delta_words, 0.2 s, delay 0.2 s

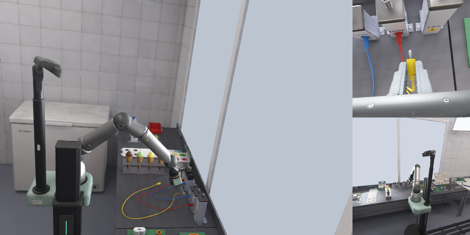R 170 1028 1514, 41 91 6, 14 0 -99, 12. Base. Camera 1188, 5 35 94, 99 -13 0

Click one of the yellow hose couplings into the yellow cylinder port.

R right 38 down 76 near 41 ccw 1 tipright 1 close 12 B500500500
